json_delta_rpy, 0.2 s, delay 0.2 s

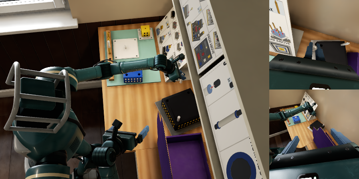R 364 -61 516, 46 69 -56, 89 -32 33, 110. L 656 360 183, 62 6 -78, 10 -100 0, 12. Base. Camera 357 -547 1623, 2 51 -86, 100 -7 -1

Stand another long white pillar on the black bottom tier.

{"left": {"position": {"x": 16.4, "y": -19.5, "z": -11.1}, "grip": 0.07}}
